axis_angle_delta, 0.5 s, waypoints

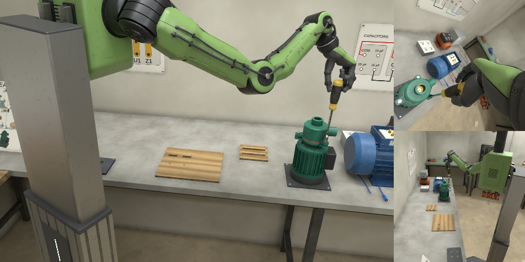R 609 -496 382, -18 -14 -97, 78 -63 -6, 35, tips 15 21 124, 24 71 125, 6 71 126, -10 41 61. Base. Camera -530 -760 767, 72 52 -46, 60 -80 2

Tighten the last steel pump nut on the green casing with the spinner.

position: -0.1 0.4 -0.1; rotation: -0.49 0.26 0.83 41.8; gripper: 3.4; thumb: 0.0 0.2 0.0; index: 0.0 0.0 0.0; middle: 0.0 0.0 0.0; ring: 0.0 -0.1 0.4
base: 0.0 0.0 0.0
